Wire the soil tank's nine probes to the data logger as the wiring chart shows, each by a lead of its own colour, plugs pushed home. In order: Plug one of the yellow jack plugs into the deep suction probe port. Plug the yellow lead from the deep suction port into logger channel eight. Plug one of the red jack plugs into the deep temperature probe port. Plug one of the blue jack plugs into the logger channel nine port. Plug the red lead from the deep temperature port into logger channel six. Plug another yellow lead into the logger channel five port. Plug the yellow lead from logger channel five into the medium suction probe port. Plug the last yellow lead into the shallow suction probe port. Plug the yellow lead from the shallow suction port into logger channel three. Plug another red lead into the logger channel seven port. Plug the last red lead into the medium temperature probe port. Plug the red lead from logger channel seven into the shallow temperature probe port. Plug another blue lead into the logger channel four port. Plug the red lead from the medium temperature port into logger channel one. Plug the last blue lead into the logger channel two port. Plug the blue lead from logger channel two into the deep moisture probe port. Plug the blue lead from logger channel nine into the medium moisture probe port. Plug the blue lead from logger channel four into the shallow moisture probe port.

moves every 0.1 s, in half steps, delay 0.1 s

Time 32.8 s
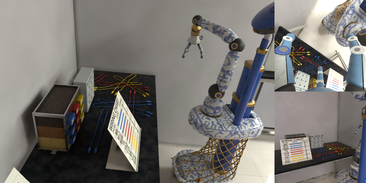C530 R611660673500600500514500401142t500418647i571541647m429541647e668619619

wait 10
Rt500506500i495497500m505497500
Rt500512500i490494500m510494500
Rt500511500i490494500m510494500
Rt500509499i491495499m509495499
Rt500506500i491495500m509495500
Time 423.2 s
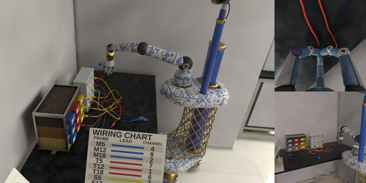C530 R457744732492600504496495600000t500492634i507504634m493504634e523656680

R564500518498506496500
R566500518498506496500
R566500516498508496500
R566500514498508494500
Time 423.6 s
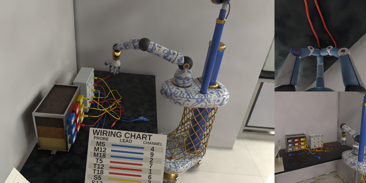C530 R469743735493600504500496600000t500492634i507504634m493504634e525649678

R566500512498506494500
R568500510498508496500
R568500506498508496500
R568500504498508496500e512476490
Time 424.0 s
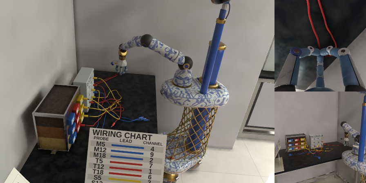C530 R483744737496600503506498600000t500492634i507504634m493504634e528641677

R566500502498510496500
R566500500498510496500
R568500500498510496500
R568500500498510496500
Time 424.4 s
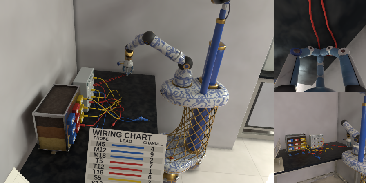C530 R500744737498600502513499599000t500492634i507504634m493504634e532633676

R566500498498510496500
R566500496498510498500
R566500492498508498500
R568502490498508498500
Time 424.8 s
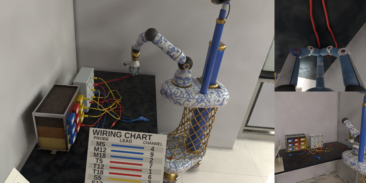C530 R514743736499600500520500598000t500492634i507504634m493504634e537627676

R566502488498508498500
R566500486498506498500e516478496
R566500484500506498500
R566500484500506498500
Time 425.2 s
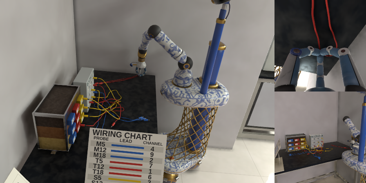C530 R528744733500600500525500597000t500492634i507503634m493504634e541622676

R564500484500506498500
R556500486500506500500
R546502486
R528500492498502498500
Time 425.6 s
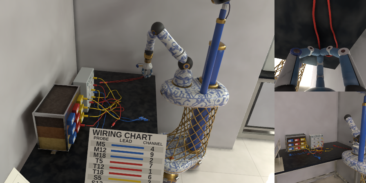C530 R539743730499600501529500596000t500492634i507503634m493504634e545617677

hold
hold
hold
R500500500500490500500
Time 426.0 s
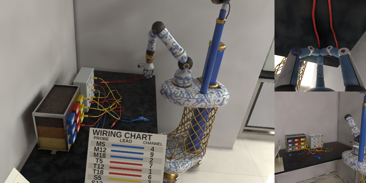C530 R542743729500600500529500596000t500492634i507503634m493504634e546616677

R502500500500478500500
R504498500500472500500
R506498498500470500500
R504498498500470500500
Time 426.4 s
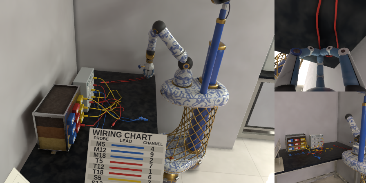C530 R542743729500600500513500599000t500492634i507504634m493504634e547615679

R504498498500470500500
R504498498500470500500
R504498498500470500500
R504498498500468500500
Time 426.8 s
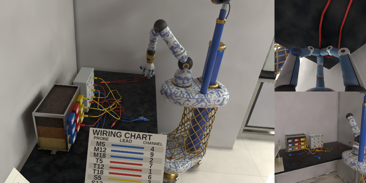C530 R543743728500600500491500600000t500492634i507504634m493504634e550614680

R504498500500468500500
R504498500500470500500
R504500498500470500500t500508494
R504498498500468500500
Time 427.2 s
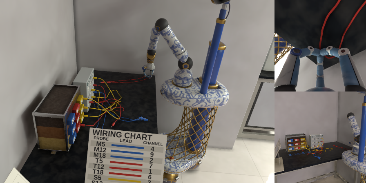C530 R544743728500600500468500595000t500492634i507504634m493504634e552612682

R504498498500468500500e508496504
R504498498500470500500
R504498498500470500500
R504498500500470500500
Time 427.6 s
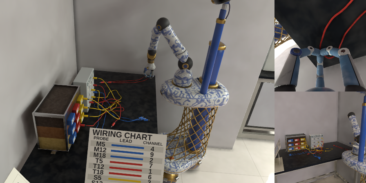C530 R545742728500600500447500585000t500492633i507504634m493504634e554611683

R504498500500470500500
R504498498500468500500
R504498498500468500500
R506498498500470500500
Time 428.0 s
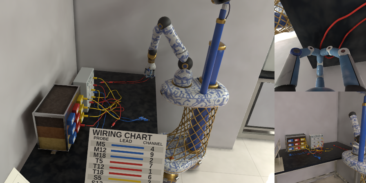C530 R546742727500600500426500568000t500492633i507504634m493504634e557609686

R504500498500470500500
R504500498500470500500
R504498498500470500500
R504498498500470500500
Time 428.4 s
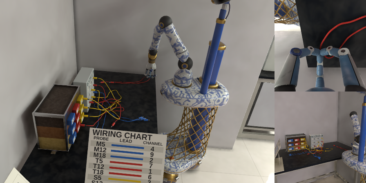C530 R547742727500600500413500550000t500492633i507504634m493503634e560608687

R504498498500470500500
R504498500500472500500
R504498500500478500500
R502500500500486500500
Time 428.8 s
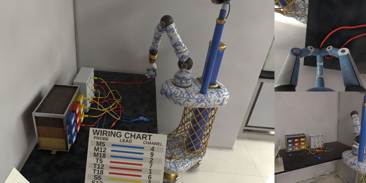C530 R547742727500600500405500533000t500492633i506504634m493503634e561607688

hold
hold
hold
B500502500
B502509500
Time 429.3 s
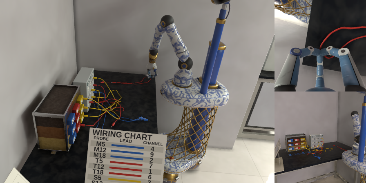C530 R547742726500600500404500529000t500492633i506504634m493503634e562607689

B504520500
R500498496 B506530500
B507539500
B509546500
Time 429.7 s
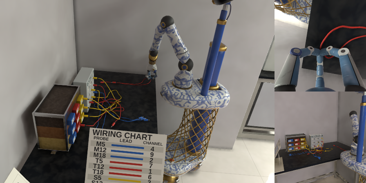C530 R547742716499600500404500529000t500492633i506504634m493503634e562607676

B510553500
B511557500
B512559500
B512559500
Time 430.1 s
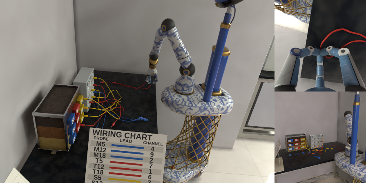C530 R546742696500600500404500529000t500492633i506504634m493503634e561607659

B511557499
B510552500
B509546500
B507539500
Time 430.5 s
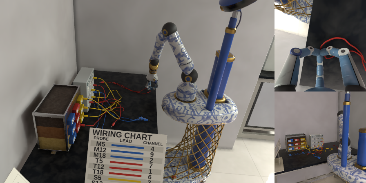C530 R545741672499600500404499529000t500492633i506504634m493503634e560607634

B505530500
B504520500
hold
hold
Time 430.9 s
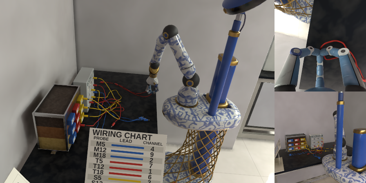C530 R545741658500600500404499529000t500492633i506504634m493503634e559607620

hold
hold
hold
hold
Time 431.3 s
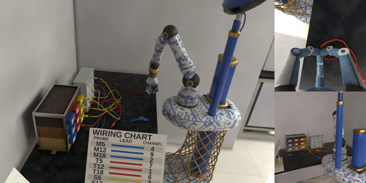C530 R545742658500600500404500529000t500492633i506504634m493503634e559607620

R490514502
R482528502
R478532504
R480528504
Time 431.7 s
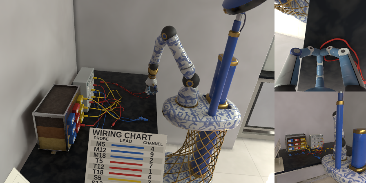C530 R542746658500600500404500529000t500492633i506504634m493503634e555610623

R488516502500500500500t500503496i494496494m506497494
R496506500t500495498i503502497m497503497
Rt500489499i510506499m491506499
Rt500488501i511507500m490507501
